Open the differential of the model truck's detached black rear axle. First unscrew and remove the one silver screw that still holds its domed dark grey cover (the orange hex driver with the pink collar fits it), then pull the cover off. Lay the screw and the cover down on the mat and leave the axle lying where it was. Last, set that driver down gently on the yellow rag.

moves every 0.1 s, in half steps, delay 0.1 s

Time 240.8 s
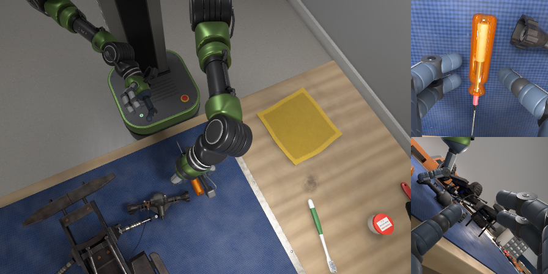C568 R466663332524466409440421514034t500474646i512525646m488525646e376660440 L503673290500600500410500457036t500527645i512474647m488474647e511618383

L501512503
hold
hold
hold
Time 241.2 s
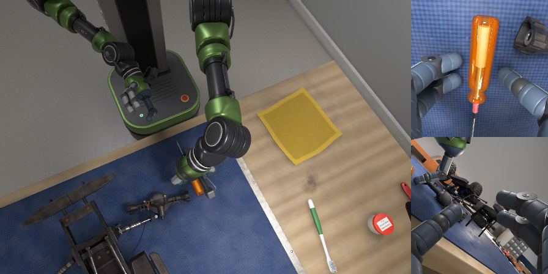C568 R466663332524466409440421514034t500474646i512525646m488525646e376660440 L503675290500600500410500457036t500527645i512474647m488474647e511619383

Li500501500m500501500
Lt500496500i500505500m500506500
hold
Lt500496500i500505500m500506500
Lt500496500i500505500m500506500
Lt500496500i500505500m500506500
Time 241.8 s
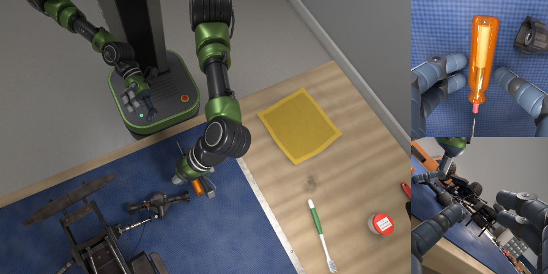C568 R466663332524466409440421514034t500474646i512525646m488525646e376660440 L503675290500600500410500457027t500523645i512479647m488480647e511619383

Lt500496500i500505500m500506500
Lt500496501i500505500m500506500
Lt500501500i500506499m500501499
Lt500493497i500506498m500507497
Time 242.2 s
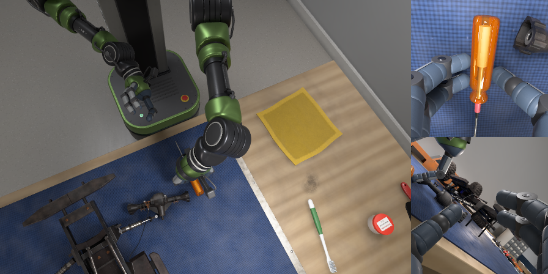C568 R466663332524466409440421514034t500474646i512525646m488525646e376660440 L503675290500600500410500457020t500521646i512483647m488484647e511619383

Lt500481491i500514494m500515493
Lt500470484i500521490m500523490
Lt500470484i500522489m500523489
Lt500471485
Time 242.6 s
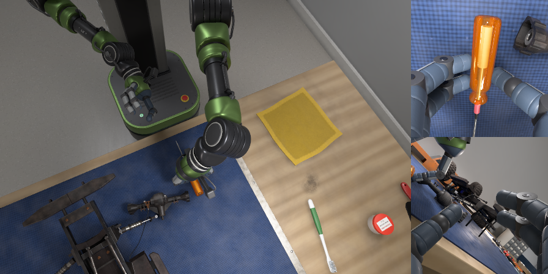C568 R466663332524466409440421514034t500474646i512525646m488525646e376660440 L503675290500600500410500457016t500519644i512485646m488485646e511619383

Lt500473486i500521490
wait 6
L499492502
L499484502
L499470502
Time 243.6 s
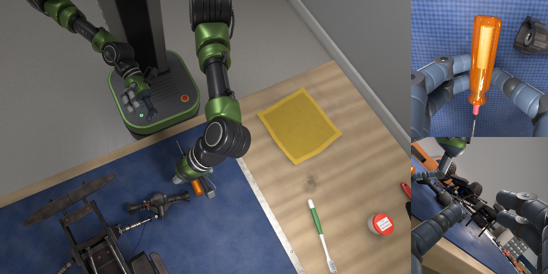C568 R466663332524466409440421514034t500474646i512525646m488525646e376660440 L503675290500600500410500457015t500518644i512486646m488486646e511619383

L499458502498504499500
L496446503495512497500
L488442505492522494500
R502498501 L481442506484538487500
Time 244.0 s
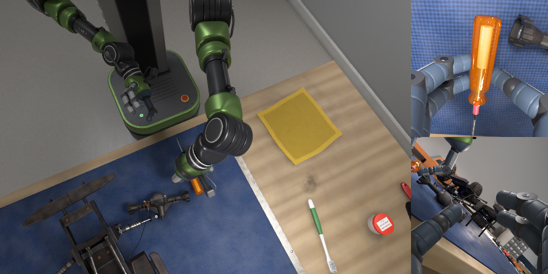C568 R466663332524466409440421514034t500474646i512525646m488525646e376660440 L503669289501600499409500459015t500518644i512486646m488486646e511619383

L474444507478554482500
L471450508472568476500
R502498501 L471458508468574474500
L474466507465578473500
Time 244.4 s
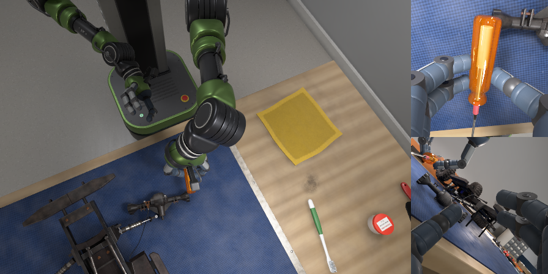C568 R467663332524466409440421514034t500474646i512525646m488525646e376660440 L500660290508599487401506484015t500518644i512486646m488486646e507621385

R503498499502502501500 L477472506462578473500
R501498498 L480480508459578474500
R501496498 L482484509457576473500
R501498498 L484488510455576474500
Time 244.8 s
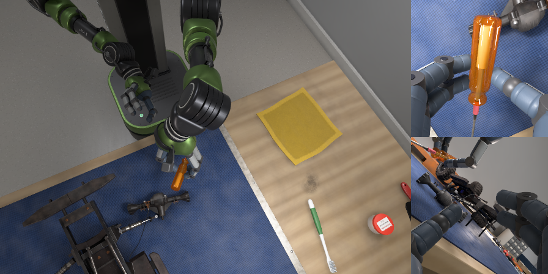C568 R467662331524466409441421514034t500474646i512525646m488525646e377660439 L496655290512592462406522525015t500518644i512486646m488486646e504628389

L486490511453576473500
R501498498 L486494513454576472500
L487496516455574470500
R501498498 L486496518453572469500
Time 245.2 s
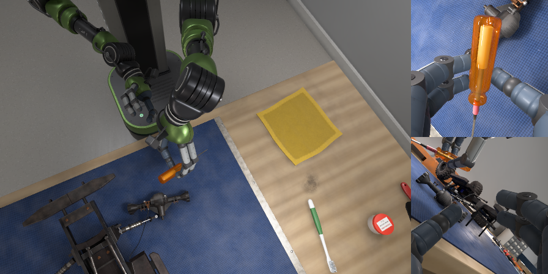C568 R467662331523467409441421514034t500474646i512525646m488525646e377661439 L493654290502577436428546553015t500518644i512486646m488486646e503637396

L484496521454572467500
R503498499 L481496524455572465500
L480498526457572462500
R503498499 L477500526458572460500
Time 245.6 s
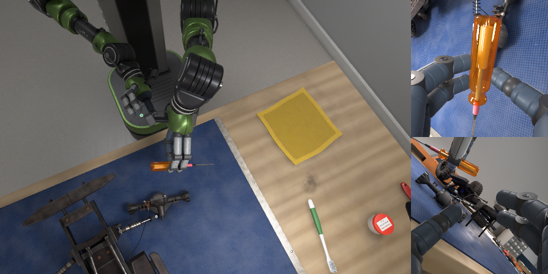C568 R467662330523467409441421514034t500474646i512525646m488525646e378661439 L490653293485559421463571560015t500518644i512486646m488486646e504645404

L476502528459572458500
L475502530461574457500
R502498501 L474504532464574457500
R502496501498498499500 L472504533466576457500
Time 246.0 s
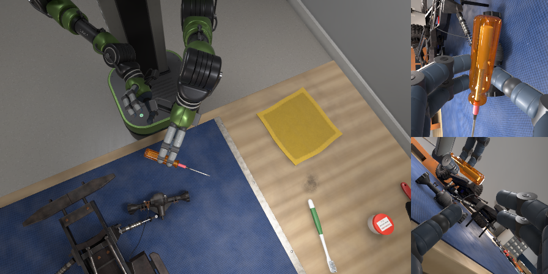C568 R467662330523467409441421514034t500474646i512525646m488525646e378661439 L486653297464546419505588548015t500518644i512486646m488486646e504650411

R501496498 L470504532468576458500
L467500533470578462500
R501496498 L467498533473580466500
L468494531476576472500
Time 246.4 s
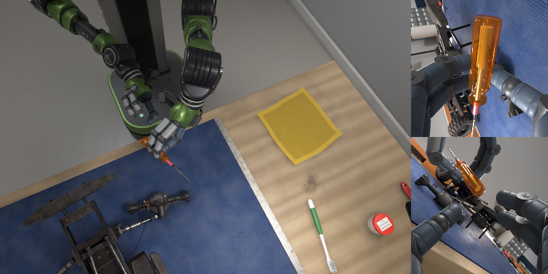C568 R467662329524466409440421514034t500474646i512525646m488525646e378661439 L481653301444543429538589524015t500518644i512486646m488486646e504652414

L470490527480570478500
R502498501 L477490522485554485500
L485490517491538491500
L492494512496522495500
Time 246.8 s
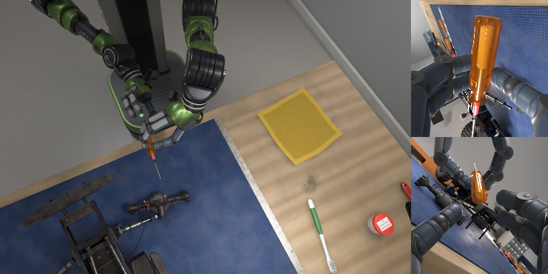C568 R467662329524466409440421514034t500474646i512525646m488525646e379661439 L475653306424546454556582490015t500518644i512486646m488486646e505650411

hold
hold
R499498502
hold
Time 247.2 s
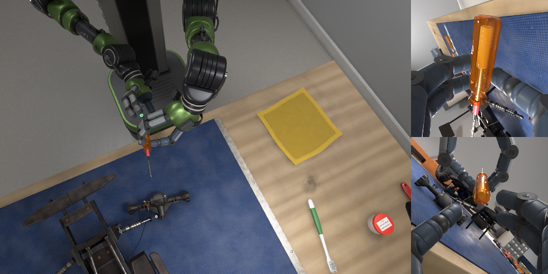C568 R468662329524466409440421514034t500474646i512525646m488525646e379661439 L473652308421547460556581483015t500518644i512486646m488486646e505649410

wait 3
R501498503
hold
R502498505
hold
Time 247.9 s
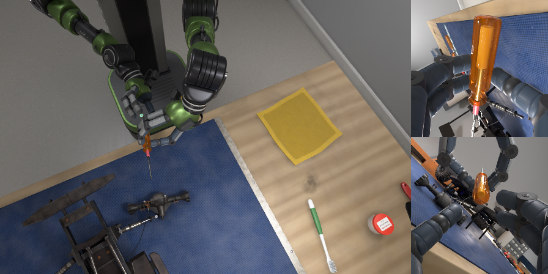C568 R467661329524466409440421514034t500474646i512525646m488525646e379661439 L473652308421547460556581483015t500518644i512486646m488486646e505649410

hold
R501498503
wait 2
R501496498498500499500
R502494492 Lt500474487i500522489
R505490482
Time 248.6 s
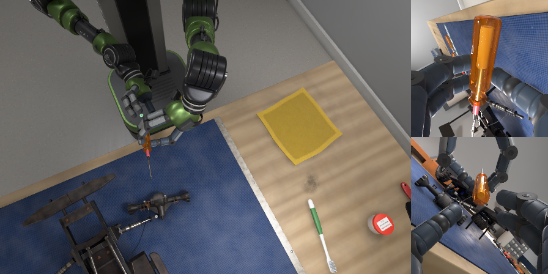C568 R468661329524466409440421514034t500474646i512525646m488525646e379661439 L473652308421547460556581483015t500518644i512486646m488486646e505649410

R508486472498500499500
R509484466
R510484464498500499500
R509484466
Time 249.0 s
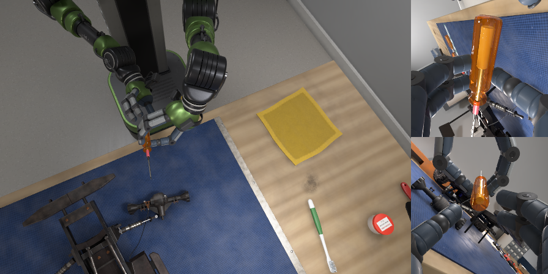C568 R469660325524465409440421515034t500474646i512525646m488525646e382662437 L473652308421547460556581483014t500518644i512487645m488486646e505649410

R509486471498500499500
R508488475
R506490480
R505492487
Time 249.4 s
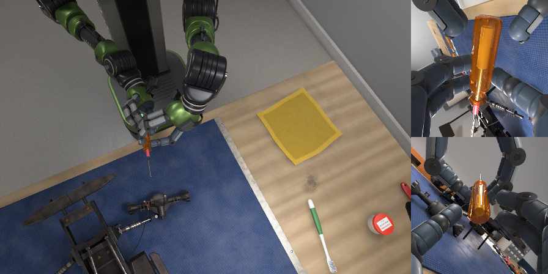C568 R470657319524464410439422515034t500474646i512525646m488525646e387664435 L473652308421547460556581483014t500518644i512487645m488486646e505649410

R503494490
hold
hold
hold
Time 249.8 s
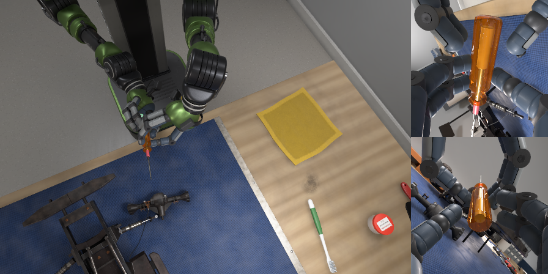C568 R471656317524464410439422515034t500474646i512525646m488525646e388665434 L473652308421547460556581483014t500518644i512487645m488486646e505649410

hold
Rt500506500i500495500m500495500
hold
hold
Rt500506500i500495500m500495500
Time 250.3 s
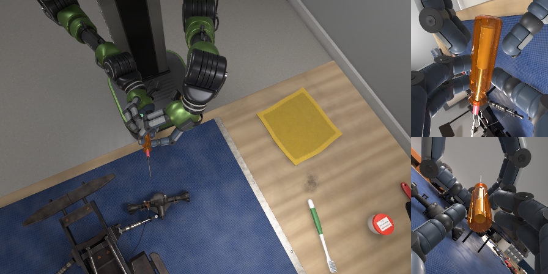C568 R471656317524464410439422515027t500478646i512522646m488522646e389665434 L473652308421547460556581483014t500518644i512487645m488486646e505649410

Rt500506500i500496500m500496500
Rt500506500i500495500m500496500
Rt500501500i500495500m500495500
Ri500495500
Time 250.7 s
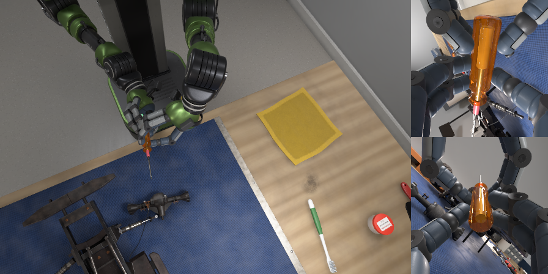C568 R471657317524464410439422515017t500483646i512517646m488517646e389665434 L473652308421547460556581483014t500518644i512486645m488486646e505649410

Ri500495500m500500501
Ri500495500m500501500
Ri500495500
Ri500495500
Rt500508497i500496498m500494498
